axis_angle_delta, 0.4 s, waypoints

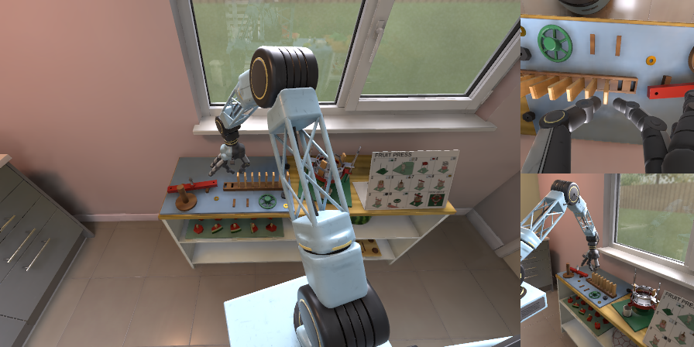R 773 84 151, -2 -4 -100, 25 97 -5, 20, tips 0 -23 176, 30 125 157, 0 20 178, -30 124 157. Camera 17 181 918, 66 -19 -72, -28 -96 0

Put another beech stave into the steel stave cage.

position: 0.1 0.4 -3.1; rotation: -0.04 0.02 -1.00 0.5; gripper: 1.9; thumb: 0.0 0.0 0.0; index: 0.0 0.0 0.0; middle: 0.0 0.0 0.0; ring: 0.0 0.0 0.0
